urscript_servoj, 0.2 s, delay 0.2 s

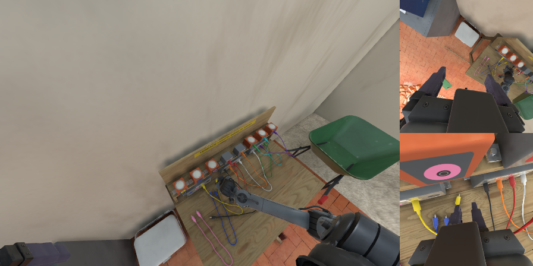R joints -16 33 -26 104 15 -65 28, 373 -326 83, 37 -27 -89, -13 -96 24, 25. L joints 162 43 -120 129 -77 53 -169, 321 210 653, 0 0 -100, 38 -92 0, 94. Torso joints 628. Base. Camera 221 -44 955, 50 -36 -79, -58 -81 0
servoj([-0.2784, 0.5703, -0.4563, 1.8222, 0.2608, -1.1374, 0.4949]) # right
rq_move(186) # right
servoj([2.8319, 0.7431, -2.0999, 2.2571, -1.3426, 0.9196, -2.9461]) # left
rq_move(0) # left
set_torso([0.628])
set_base([0.000, 0.000, 0.0000])

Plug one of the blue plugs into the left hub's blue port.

servoj([-0.3643, 0.4031, -0.3562, 1.8868, 0.1718, -1.1013, 0.5781]) # right
rq_move(254) # right
servoj([2.8313, 0.7427, -2.0993, 2.2571, -1.3414, 0.9190, -2.9448]) # left
set_base([0.000, 0.000, 0.0005])
